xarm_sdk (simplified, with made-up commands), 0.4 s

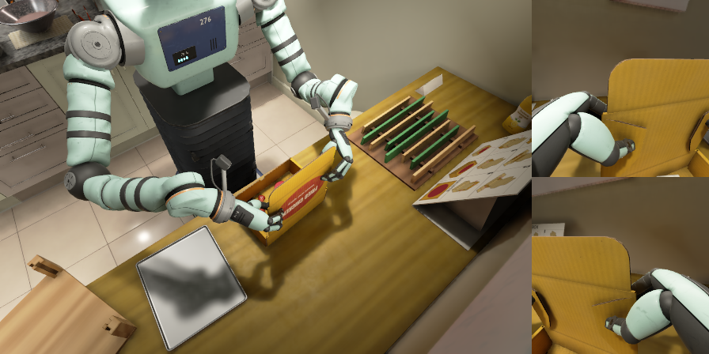R 598 -97 903, -4 76 -65, 100 6 0, 1, tips 12 29 103, 17 42 104, 3 43 104. L 589 46 903, 5 -76 -64, -100 -7 0, 1, tips 12 -30 103, 18 -43 104, 4 -44 103. Base. Camera 822 -278 1445, -47 33 -82, 60 80 -3
right.set_servo_cartesian([598.4, -97.1, 903.0, 179.8, -49.8, 93.5])
right.set_gripper_position(8)
right.move_thumb(11.9, 28.9, 102.8)
right.move_index(17.1, 42.0, 103.7)
right.move_middle(3.1, 42.6, 103.6)
left.set_servo_cartesian([588.7, 46.1, 902.6, 179.9, -50.1, -85.9])
left.set_gripper_position(13)
left.move_thumb(11.7, -29.9, 102.7)
left.move_index(17.8, -43.3, 103.8)
left.move_middle(4.4, -44.4, 103.1)
base.move(0.0, 0.0, 0.0)

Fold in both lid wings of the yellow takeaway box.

right.set_servo_cartesian([594.9, -100.7, 902.4, 179.8, -49.8, 93.6])
right.set_gripper_position(14)
right.move_thumb(11.7, 28.2, 102.1)
right.move_index(17.1, 43.2, 102.9)
right.move_middle(3.5, 43.8, 102.8)
left.set_servo_cartesian([585.1, 49.9, 903.2, 180.0, -50.2, -86.1])
left.set_gripper_position(20)
left.move_thumb(11.4, -29.3, 102.0)
left.move_index(17.1, -44.7, 104.0)
left.move_middle(4.5, -45.7, 103.4)
base.move(0.1, 0.0, 0.0)
